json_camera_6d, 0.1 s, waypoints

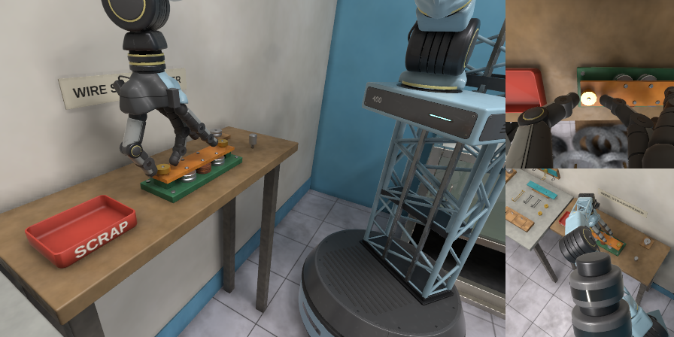R -185 -16 556, -1 89 46, 56 -38 74, 35, tips 0 -31 176, 30 124 157, 0 28 178, -30 122 160. Camera 307, 4 -90 -43
{"arm": {"position": [-0.185, -0.016, 0.556], "rotation": [-0.830, -0.268, 0.490, 0.558, -0.378, 0.739], "gripper": 0.035, "thumb": [0.000, -0.031, 0.176], "index": [0.030, 0.124, 0.157], "middle": [0.000, 0.028, 0.178], "ring": [-0.030, 0.122, 0.160]}}

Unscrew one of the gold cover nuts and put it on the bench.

{"arm": {"position": [-0.185, -0.014, 0.556], "rotation": [-0.525, -0.391, 0.756, 0.851, -0.234, 0.470], "gripper": 0.036, "thumb": [0.000, -0.032, 0.176], "index": [0.030, 0.124, 0.157], "middle": [0.000, 0.028, 0.178], "ring": [-0.030, 0.125, 0.156]}}
